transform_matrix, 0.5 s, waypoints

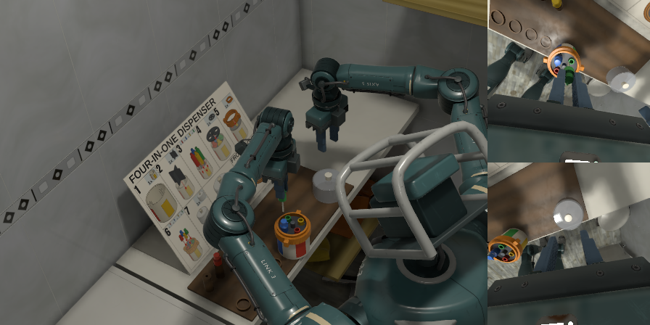R 548 -271 190, -1 0 -100, 13 -99 0, 38. L 497 -68 199, 0 0 -100, 50 -87 0, 13. Base. Camera -467 706 1450, 60 -42 -68, -64 -76 -9
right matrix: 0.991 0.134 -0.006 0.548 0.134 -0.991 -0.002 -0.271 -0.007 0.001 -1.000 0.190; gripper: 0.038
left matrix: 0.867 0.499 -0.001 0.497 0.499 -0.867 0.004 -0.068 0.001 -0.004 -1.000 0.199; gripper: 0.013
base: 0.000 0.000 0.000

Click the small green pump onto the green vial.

right matrix: 0.991 0.134 -0.007 0.549 0.134 -0.991 -0.002 -0.270 -0.007 0.001 -1.000 0.190
left matrix: 0.860 0.510 -0.004 0.495 0.510 -0.860 0.000 -0.079 -0.003 -0.002 -1.000 0.177; gripper: 0.009
